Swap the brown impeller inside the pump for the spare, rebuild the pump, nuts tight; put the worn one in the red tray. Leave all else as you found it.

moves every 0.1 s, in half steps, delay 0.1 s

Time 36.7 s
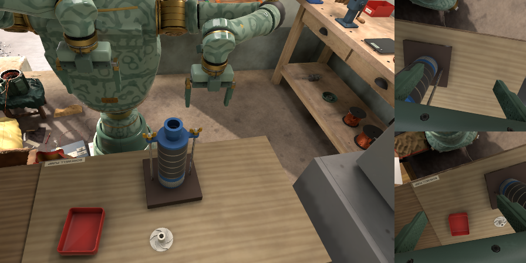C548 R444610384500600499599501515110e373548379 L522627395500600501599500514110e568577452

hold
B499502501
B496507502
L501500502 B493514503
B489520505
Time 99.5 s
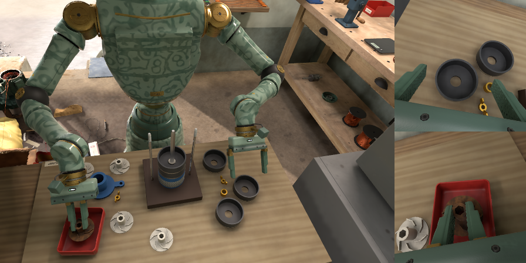C548 R438682318516570431402500478018e381646410 L561672363515571431402500478102e592639462

R499520503
R501506502500500500517
hold
hold
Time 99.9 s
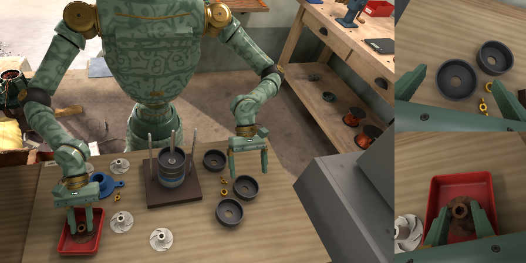C548 R438684318516570431402500478035e382647410 L561672363515571431402500478102e592639462

hold
R498498501
R497478507
R496452512
R505440514500498500500
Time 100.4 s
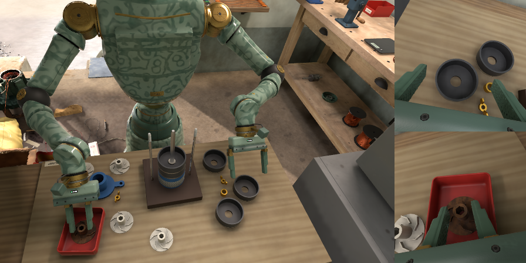C548 R438679319515570430402500478035e380646410 L561672363515571431402500478102e592639462

R515444514500496500507
R540460509500490500500
R565480504500484500500
R589492500500478500500
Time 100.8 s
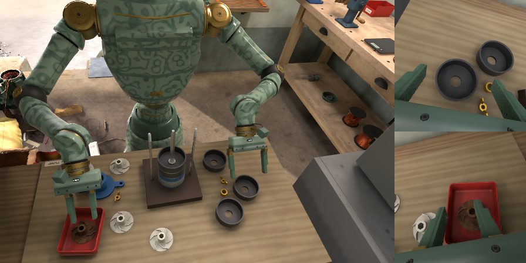C548 R446671321520570432404500471042e382643407 L561672363515571431402500478102e592639462

R603498498500474500500
R610500498500472500500
R610500498500474500500
R611500500499474498500
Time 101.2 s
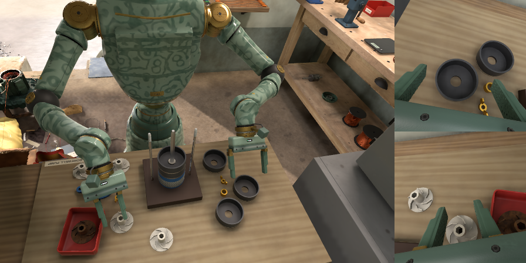C548 R469671320533571437411500454042e396642401 L561672363515571431402500478102e592639462

R611500500499472498500
R597498500500476500500
R575498500500482500500
R543498500499490498500
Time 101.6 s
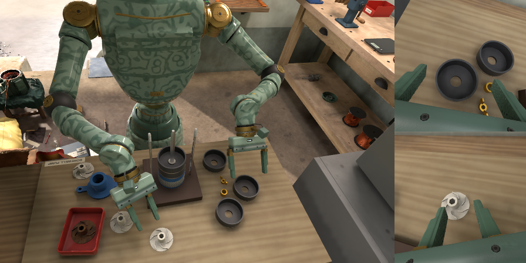C548 R488671320542571443420500440042e408640398 L561672363515571431402500478102e592639462

hold
hold
hold
R506522494500498500500
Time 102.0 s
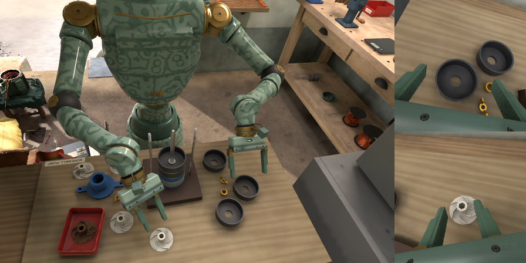C548 R491671320544570444422500438042e412639398 L561672363515571431402500478102e592639462

R513544487
R517554482
R515552483
R511542488
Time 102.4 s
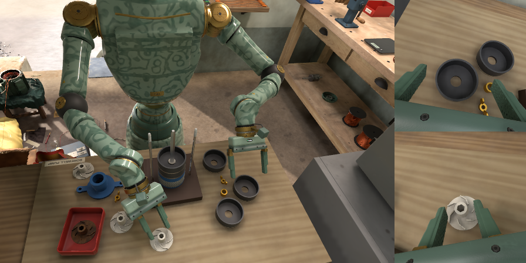C548 R494680316545570445422500437042e417640398 L561672363515571431402500478102e592639462

R507528493
R502512496
hold
hold
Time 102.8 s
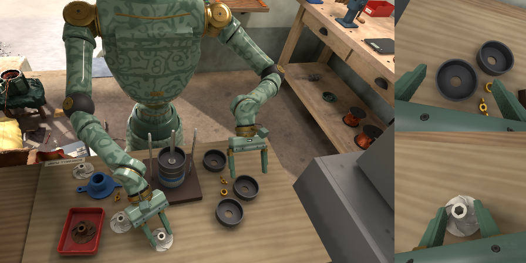C548 R495686315545570445422500437042e422641399 L561672363515571431402500478102e592639462

R499498503500500500460
R499500503500500500460
R500500500500502500472
hold
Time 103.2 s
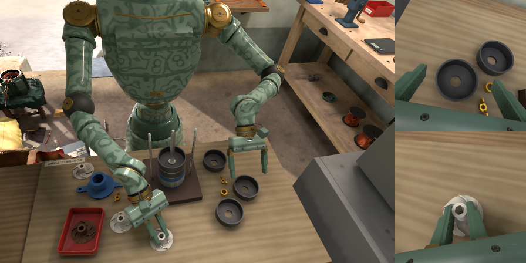C548 R495686315545570444422500437020e422641399 L561672363515571431402500478102e592639462

R498496501
R491476504502502499500
R478456507502506499500
R454452517500512500500
